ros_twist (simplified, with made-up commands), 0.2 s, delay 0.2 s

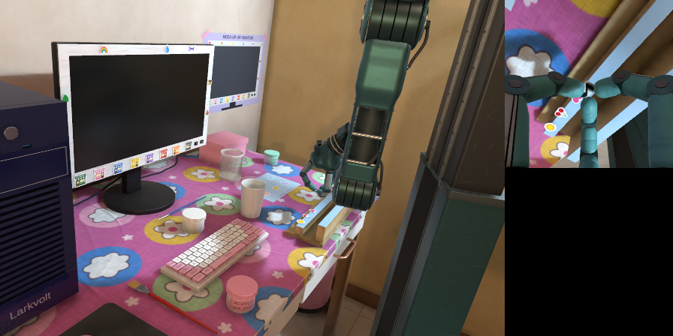R 143 -291 80, 7 -8 -99, -97 21 -9, 13, tips 0 -15 137, 13 8 136, -13 7 137. Base. Camera 188 798 548, 14 -92 -36, -98 -19 11

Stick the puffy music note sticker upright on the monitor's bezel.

twist: {linear: {x: 0.176, y: -0.068, z: 0.178}, angular: {x: -0.57, y: -0.52, z: 0.41}}
gripper: {position: 0.000}
thumb: {thumb_x: 0.000, thumb_y: 0.000, thumb_z: 0.000}
index: {index_x: 0.000, index_y: 0.000, index_z: 0.000}
middle: {middle_x: 0.000, middle_y: 0.000, middle_z: 0.000}
cmd_vel: {linear: {x: 0.000, y: 0.000}, angular: {z: 0.00}}
